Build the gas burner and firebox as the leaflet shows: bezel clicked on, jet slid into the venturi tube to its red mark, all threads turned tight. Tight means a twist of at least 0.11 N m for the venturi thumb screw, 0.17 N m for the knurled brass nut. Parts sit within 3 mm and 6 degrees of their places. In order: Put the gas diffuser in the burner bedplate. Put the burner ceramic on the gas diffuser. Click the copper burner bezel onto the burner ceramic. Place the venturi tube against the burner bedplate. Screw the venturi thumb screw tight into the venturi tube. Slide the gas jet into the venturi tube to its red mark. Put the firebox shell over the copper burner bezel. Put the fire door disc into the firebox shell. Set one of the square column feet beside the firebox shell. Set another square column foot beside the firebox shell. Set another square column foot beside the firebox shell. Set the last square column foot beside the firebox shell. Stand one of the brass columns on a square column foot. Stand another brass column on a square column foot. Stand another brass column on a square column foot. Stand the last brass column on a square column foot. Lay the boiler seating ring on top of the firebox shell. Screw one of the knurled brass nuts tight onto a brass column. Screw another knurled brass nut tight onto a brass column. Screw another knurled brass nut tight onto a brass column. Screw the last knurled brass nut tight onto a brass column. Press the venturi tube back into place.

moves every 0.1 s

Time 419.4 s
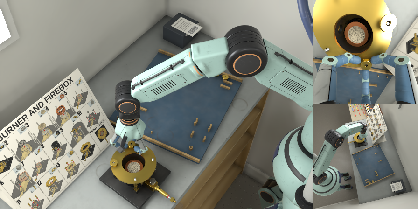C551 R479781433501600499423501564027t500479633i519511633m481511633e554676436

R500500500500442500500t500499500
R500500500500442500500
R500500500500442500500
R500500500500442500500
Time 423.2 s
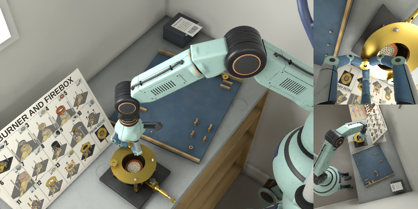C551 R479781433501600499440500420017t500482632i514508632m486508632e554677436

R501499500499547500500
R502498500500547500500
R502499500500548499500
R502499500500547499500
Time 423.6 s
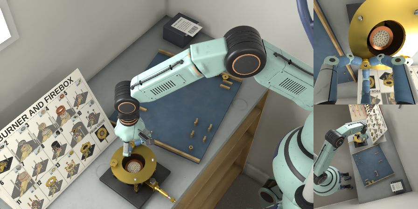C551 R478781433501600499402501480017t500482632i514508632m486509632e554677436

R502498500500547500500m514488487
R502499500500547500500
R502499499500548500500
R502498499500547500500
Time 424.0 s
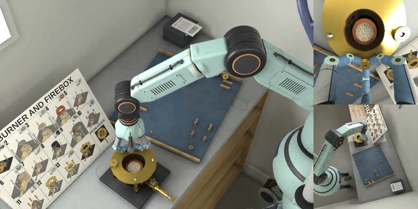C551 R479781433501600499413501550018t500482632i514508632m487509632e554677436

R502498499500547500500
R501498499500548500500
R501498498500547500500m513486488
R500498498500545500500
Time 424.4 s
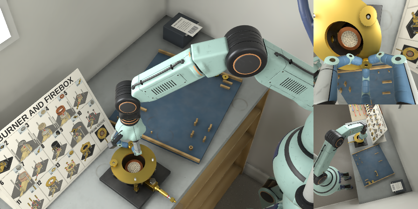C551 R479781433501600499467501595018t500483631i518504632m487508631e554677436

R499499499500534500500i480495487m512488490
R500499499500523500500
R500499499500517500500t500511493i480500488m512484488
R500499499500516500500
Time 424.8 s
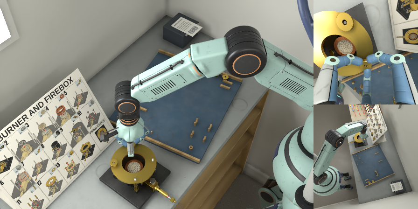C551 R479781433501600499499501600017t500484631i517501631m488511631e554677436

R500499500500516500500i480502488m511482488
R500499500500516500500
R500499500500516500500i479503488m510481488
R500500500500496500500
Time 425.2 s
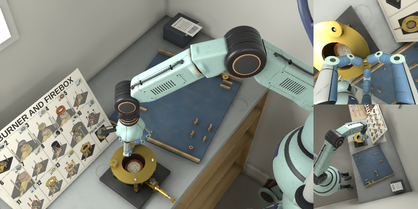C551 R479781433501600499521501598017t500484631i517501631m488511631e554677436

Ri479505488
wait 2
Ri479504488m511481487
Rt500507496i486501492m509488492
Rt500502499i496500499m502497499
Rt500498500i501501500m499500500
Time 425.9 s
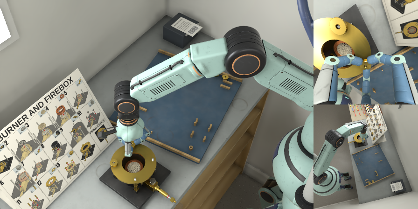C551 R479781433501600499512501599018t500483631i516503632m486511632e554677436

Rt500496500i503502500m497501500
Rt500495500i505505499m495501500
Rt500495501i504506500m494501500
Rt500497501i502507500m496501500
